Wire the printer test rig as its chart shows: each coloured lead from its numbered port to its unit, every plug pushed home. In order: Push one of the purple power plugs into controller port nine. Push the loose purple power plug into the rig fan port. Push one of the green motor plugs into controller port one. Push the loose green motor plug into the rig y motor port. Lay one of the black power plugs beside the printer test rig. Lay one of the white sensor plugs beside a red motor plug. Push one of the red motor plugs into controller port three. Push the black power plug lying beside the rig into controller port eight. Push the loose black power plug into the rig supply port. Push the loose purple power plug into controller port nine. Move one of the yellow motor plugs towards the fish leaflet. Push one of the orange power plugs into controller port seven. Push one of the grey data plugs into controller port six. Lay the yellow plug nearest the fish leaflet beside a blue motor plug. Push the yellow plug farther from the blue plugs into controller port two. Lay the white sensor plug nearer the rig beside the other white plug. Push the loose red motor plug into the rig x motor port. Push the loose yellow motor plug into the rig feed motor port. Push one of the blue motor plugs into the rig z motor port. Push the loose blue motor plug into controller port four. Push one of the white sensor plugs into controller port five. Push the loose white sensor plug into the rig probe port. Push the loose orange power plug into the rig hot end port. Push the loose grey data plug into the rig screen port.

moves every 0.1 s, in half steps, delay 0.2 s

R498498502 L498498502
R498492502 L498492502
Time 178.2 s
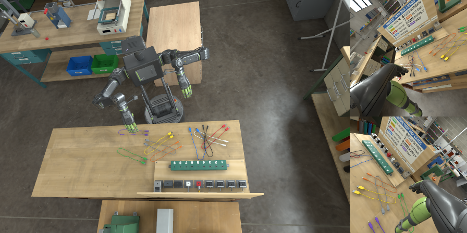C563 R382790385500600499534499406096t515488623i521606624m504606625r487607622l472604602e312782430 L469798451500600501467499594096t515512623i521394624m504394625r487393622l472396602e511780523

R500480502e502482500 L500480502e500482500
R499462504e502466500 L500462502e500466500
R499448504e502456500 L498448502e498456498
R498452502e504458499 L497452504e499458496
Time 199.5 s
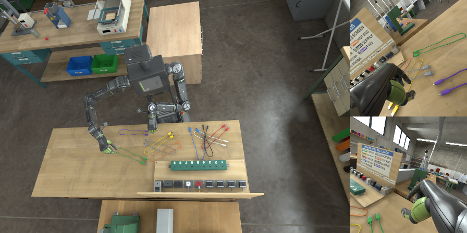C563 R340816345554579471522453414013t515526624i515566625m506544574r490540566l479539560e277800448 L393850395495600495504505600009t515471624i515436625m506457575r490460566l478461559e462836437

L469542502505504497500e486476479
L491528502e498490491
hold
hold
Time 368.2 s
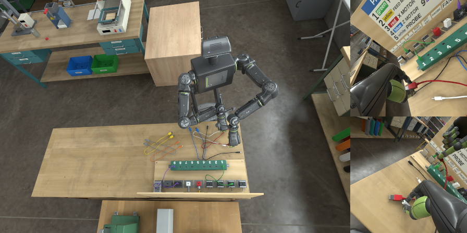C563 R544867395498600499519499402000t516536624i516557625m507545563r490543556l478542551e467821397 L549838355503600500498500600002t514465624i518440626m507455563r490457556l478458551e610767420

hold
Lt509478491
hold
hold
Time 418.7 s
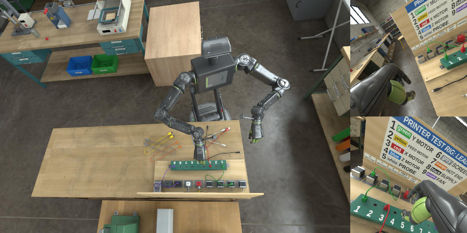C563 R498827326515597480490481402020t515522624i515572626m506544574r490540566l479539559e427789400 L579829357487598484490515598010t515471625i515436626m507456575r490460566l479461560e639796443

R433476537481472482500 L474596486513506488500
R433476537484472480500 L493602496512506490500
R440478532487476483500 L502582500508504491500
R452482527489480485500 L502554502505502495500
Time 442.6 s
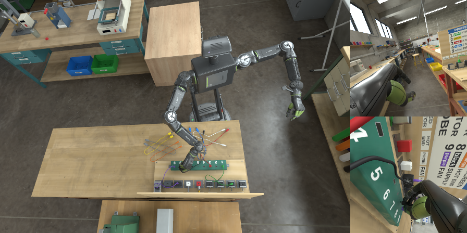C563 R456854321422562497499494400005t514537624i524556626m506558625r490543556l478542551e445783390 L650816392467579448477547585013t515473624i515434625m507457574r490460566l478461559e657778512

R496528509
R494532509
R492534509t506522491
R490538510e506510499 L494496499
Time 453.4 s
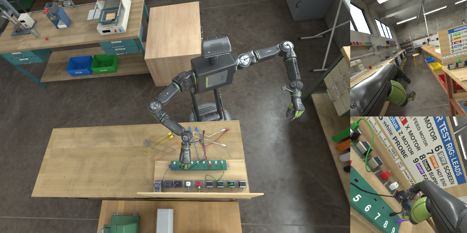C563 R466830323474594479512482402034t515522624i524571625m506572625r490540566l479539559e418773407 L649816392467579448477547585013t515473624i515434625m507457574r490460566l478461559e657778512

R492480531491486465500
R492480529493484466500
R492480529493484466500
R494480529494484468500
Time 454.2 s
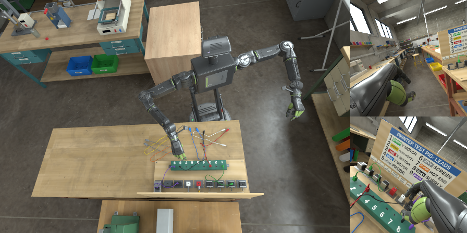C563 R465822335527591470521464409034t515522624i524571625m506572625r490540566l479539559e401778432 L649816392467579448477547585013t515473624i515434625m507457574r490460566l478461559e657778512

R496486522495486474500
R496486522496486479500
R495484523498488481500
R496482522497490485500
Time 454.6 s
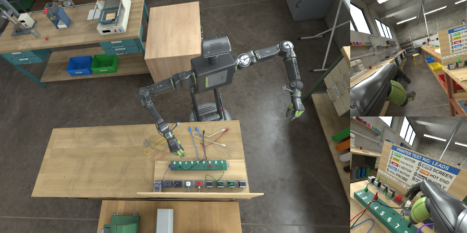C563 R465819339546584470523457413034t515522624i524571625m506572625r490540566l479539559e399779438 L649816392467579448477547585013t515473624i515434625m507457574r490460566l478461559e657778512

R499488514498494491500
hold
hold
hold
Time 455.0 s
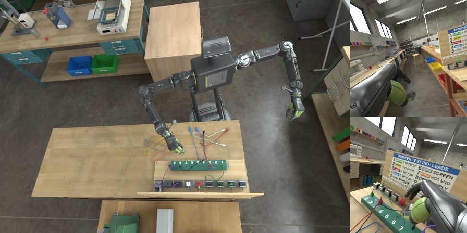C563 R465816342555579472523453415034t515522624i524571625m506572625r490540566l479539559e397780442 L649816392467579448477547585013t515473624i515434625m507457574r490460566l478461559e657778512

hold
hold
R502498502
hold
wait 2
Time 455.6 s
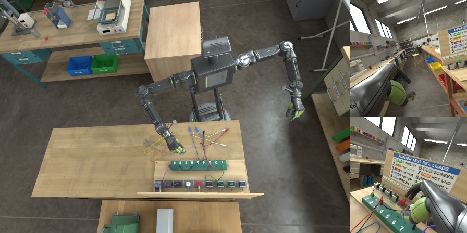C563 R465816342555579472524453415034t515522624i524571625m506572625r490540566l479539559e398780442 L649816392467579448477547585013t515473624i515434625m507457574r490460566l478461559e657778512

B499499501
B497493503
B492483507
B487473512
B483465516
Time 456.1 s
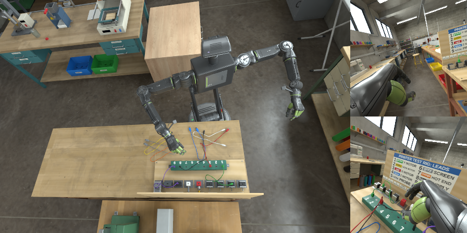C563 R465816342554579472524454415034t515522624i524571625m506572625r490540566l479539559e397780442 L649817393467578448476547585013t515473624i515434625m507457574r490460566l478461559e655778513

B480457519
B477450522
B475444525
B473441526
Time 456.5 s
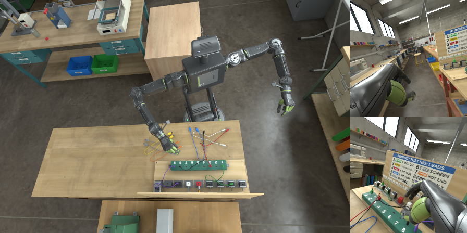C563 R454816343556579475528453416034t515522624i524571625m506572625r490540566l479539559e383780439 L635816403470579446472547584013t515473624i515434625m507457574r490460566l478461559e638778522

B472438527
B472438528
B472439527
B473442526
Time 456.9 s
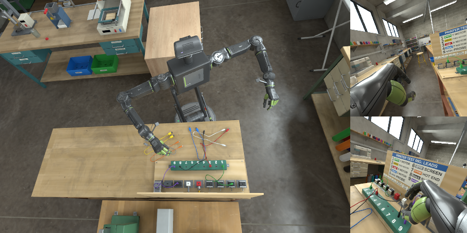C563 R437816341558579480535453419034t515522624i524571625m506572625r490540566l479539559e360780432 L613816415474579444466547581013t515473624i515434625m507457574r490460566l478461559e608778534

B475447524
B478453521
B481460518
B485468514
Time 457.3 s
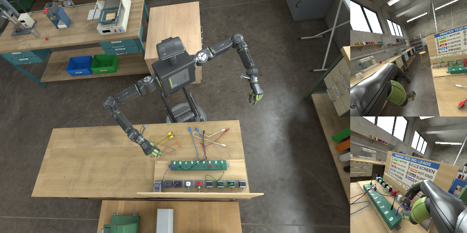C563 R420816339560579485542453422034t515522624i524571625m506572625r490540566l479539559e333780422 L589815427480579442459547578013t515473624i515434625m507457574r490460566l478461559e571778546

B490477510
B494487506
hold
hold
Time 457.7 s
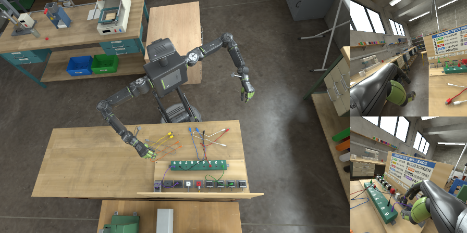C563 R413816337560579486544453423034t515522624i524571625m506572625r490540566l479539559e325780418 L579815431482579441457547577013t515473624i515434625m507457574r490460566l478461559e559778549

hold
hold
hold
hold
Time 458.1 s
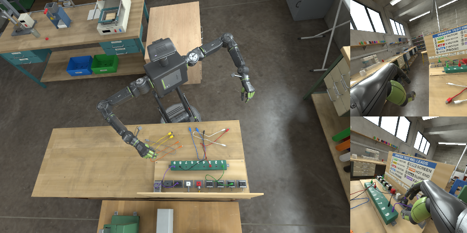C563 R415816337560579487544453423034t515522624i524571625m506572625r490540566l479539559e324780417 L581816432481579441456547577013t515473624i515434625m507457574r490460566l478461559e557778550

hold
hold
hold
R506506483501498506500t500501500
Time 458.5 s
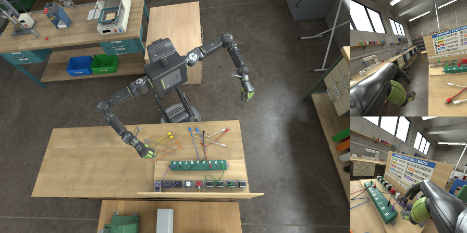C563 R414816337560579487544453423034t515522624i524571625m506572625r490540566l479539559e324780417 L580816431481579441456547577013t515473624i515434625m507457574r490460566l478461559e557778550

R510514461501496513500t500507499i499496500m500497500r500500499l500500499
R517524436500494518500t500503500i500496500m500496500r501500500l500500501
R523532421499492522500t500507498i499496499m500497499r500500499l500500499
R524536415499490524500t500499500i500499500m500499500r500500501l500500501
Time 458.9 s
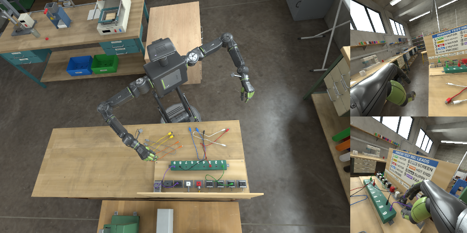C563 R416818332555583488549457424029t515526624i524569625m506570625r490540566l479539559e327779413 L580816432481579441456547577013t515473624i515434625m507457574r490460566l478461559e557778550

R524536415499490524500t500506499i500497500m500498500r500500499l500500499
R524534415497492524500t501512498i500494499m500494499r500500497l501500498
R523538419495492525500t500497501i500501500m500501501r499500500l501500500e589504435
R518556442495490525500m500502501r500500501l500500501e582512448
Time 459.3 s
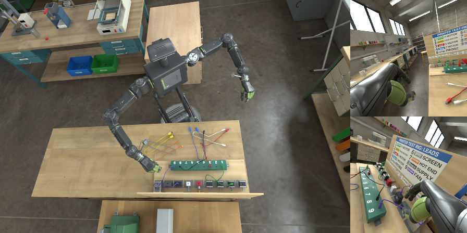C563 R421828311539592492562467429018t516532623i524565625m506566624r490540565l479539558e346779393 L580816431481579441456547577013t515473624i515434625m507457574r490460566l478461559e557778550

R515572466494490521500t499491502r500500502e565526464
R511572486495494513500
R511558494
R509544498
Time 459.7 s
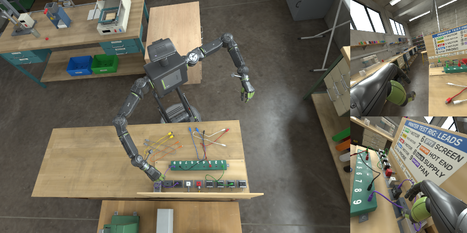C563 R425840302526596491571475434026t515526624i523568625m506568625r490540566l478539559e358782386 L580816431481579441456547577013t515473624i515434625m507457574r490460566l478461559e557778550

R506532499
R502516500
hold
hold
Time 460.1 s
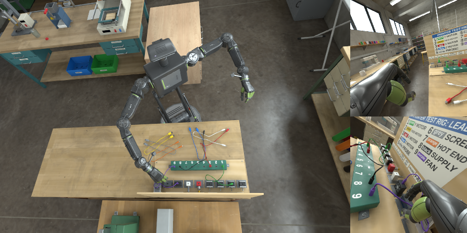C563 R426849301525596491571475434027t515526625i524568625m506568625r490540566l478539559e363788384 L580816432481579441456547577013t515473624i515434625m507457574r490460566l478461559e557778550

hold
hold
hold
R498496500
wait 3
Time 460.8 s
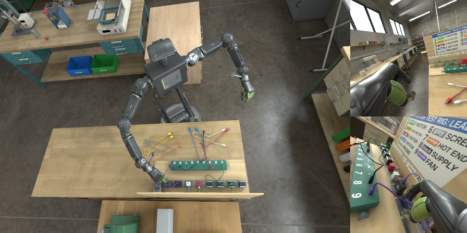C563 R426849301525596491571475434027t515526625i524568625m506568625r490540566l478539559e363788384 L580816431481579441456547577013t515473624i515434625m507457574r490460566l478461559e557778550

Rt500507500i500496500m500495500
hold
Rt500506500i500496500m500495500
Rt500506500i500496500m500495500
Rt500505500i500496500m500495500
Rt500505500i500496500m500495500
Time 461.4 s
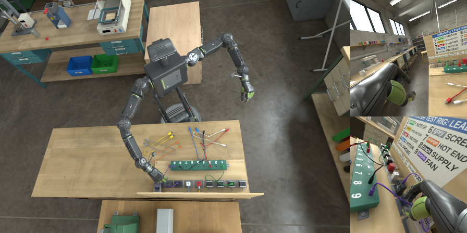C563 R426849301525596491571475434015t515532625i524563625m506563625r490540566l478539559e363788384 L580816431481579441456547577013t515473624i515434625m507457574r490460566l478461559e557778550

Rt500506500i500495500m500495500
Rt500505500i500495500m500495500
Rt500505500i500495500m500495500
Rt500506500i500495500m500494500
